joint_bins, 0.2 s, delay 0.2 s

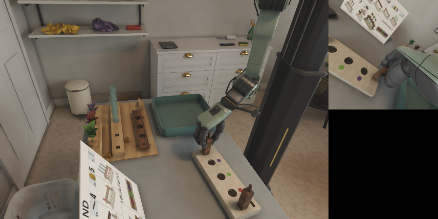R joints -66 -8 127 -24 -89 35, 308 340 98, 2 0 -100, 91 42 2, 19, tips 20 36 148, 31 74 150, 8 74 150, -14 52 68. Torso joints 686. Base. Camera 459 975 671, 4 -83 -56, -100 -7 3

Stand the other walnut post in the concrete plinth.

128 128 129 128 127 128 47 128 126 128 128 129 128 128 130 128 128 128 128 128 128 128 128
